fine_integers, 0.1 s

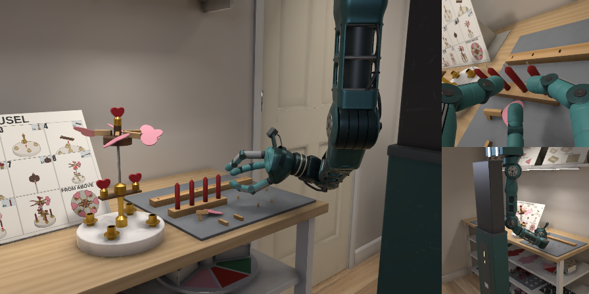R 384 46 904, 75 60 -28, 10 -52 -85, 30, tips 0 -23 152, 20 11 152, -20 12 152. Base. Camera -368 689 1162, 77 -61 -18, -62 -78 0
38402,4563,90385,-19261,3991,-9485,2951,0,-2316,15248,1992,1150,15221,-1993,1151,15204,0,0,0

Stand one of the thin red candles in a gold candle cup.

39397,3457,87917,-19020,4712,-10477,2951,0,-2276,15245,1977,1195,15217,-2049,1173,15195,-7,0,-1
